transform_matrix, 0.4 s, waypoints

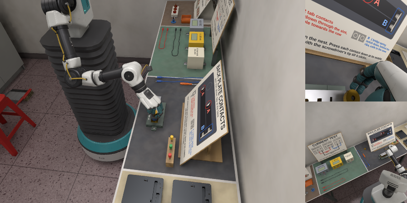R 486 -439 90, -1 0 -100, 87 -50 -1, 32, tips 15 23 124, 24 70 125, 6 70 126, -10 41 61, -22 39 55. Base. Camera 624 -1134 877, -14 69 -71, 99 15 -5
matrix: 0.497 0.868 -0.014 0.486 0.868 -0.497 -0.005 -0.439 -0.011 -0.010 -1.000 0.090; gripper: 0.032; thumb: 0.015 0.023 0.124; index: 0.024 0.070 0.125; middle: 0.006 0.070 0.126; ring: -0.010 0.041 0.061; little: -0.022 0.039 0.055
base: 0.000 0.000 0.000

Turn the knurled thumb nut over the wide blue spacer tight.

matrix: -0.273 0.962 -0.006 0.486 0.962 0.273 0.005 -0.436 0.006 -0.004 -1.000 0.092; gripper: 0.033; index: 0.023 0.070 0.125; middle: 0.006 0.071 0.126; ring: -0.010 0.040 0.066; little: -0.021 0.039 0.060
